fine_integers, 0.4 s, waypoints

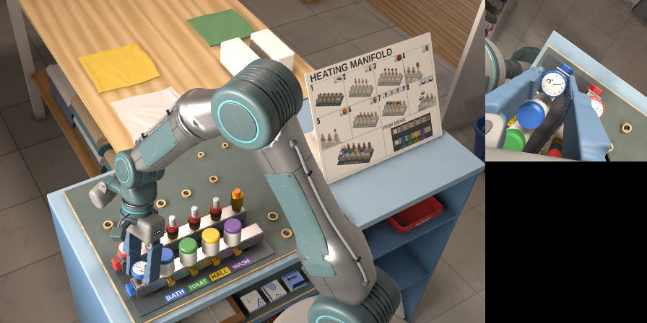R 413 251 80, -22 21 -95, 94 32 -14, 37. Base. Camera -330 502 1172, 59 -40 -70, -52 -85 5
41289,25095,7994,-16682,-22960,-613,3746,0,0,0

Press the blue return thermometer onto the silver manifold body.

41232,25086,7446,-16574,-23029,-626,3207,88,82,0
